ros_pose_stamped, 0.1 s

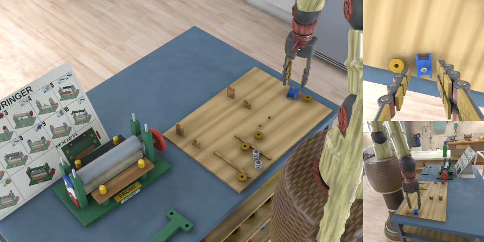R 463 -394 941, 0 1 -100, 96 29 0, 44. Base. Camera -245 782 2110, 52 -47 -71, -70 -71 -4
pose: {position: {x: 0.4626, y: -0.3939, z: 0.9412}, orientation: {x: -0.596, y: -0.803, z: -0.001, w: 0.003}}
gripper: {position: 0.0440}
base: {forward: 0.0000, left: 0.0000, turn_left: 0.000}

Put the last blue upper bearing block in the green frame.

pose: {position: {x: 0.4636, y: -0.3943, z: 0.9198}, orientation: {x: -0.596, y: -0.803, z: -0.001, w: 0.003}}
base: {forward: 0.0002, left: 0.0001, turn_left: 0.000}
